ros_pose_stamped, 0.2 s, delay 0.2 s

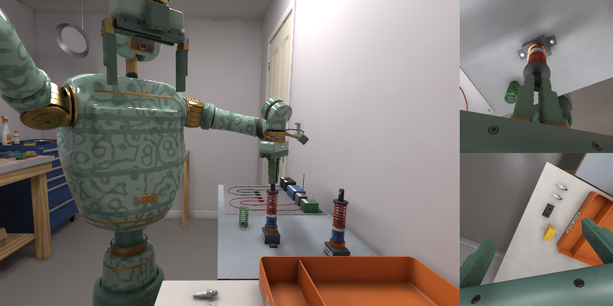R 450 -169 1304, 0 0 -100, 11 99 0, 110. L 433 263 1060, 0 1 -100, 14 -99 -1, 8. Base. Camera 857 -404 1242, -67 73 -13, 73 68 3
right_pose: {position: {x: 0.4504, y: -0.1694, z: 1.3040}, orientation: {x: -0.057, y: -0.998, z: 0.000, w: 0.001}}
right_gripper: {position: 0.1100}
left_pose: {position: {x: 0.4326, y: 0.2627, z: 1.0602}, orientation: {x: -0.998, y: -0.068, z: 0.001, w: 0.003}}
left_gripper: {position: 0.0078}
base: {forward: 0.0000, left: 0.0000, turn_left: 0.000}

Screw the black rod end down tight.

right_pose: {position: {x: 0.4506, y: -0.1693, z: 1.3038}, orientation: {x: -0.057, y: -0.998, z: 0.000, w: 0.001}}
left_pose: {position: {x: 0.4341, y: 0.2634, z: 1.0608}, orientation: {x: -0.958, y: 0.285, z: -0.002, w: 0.006}}
left_gripper: {position: 0.0000}
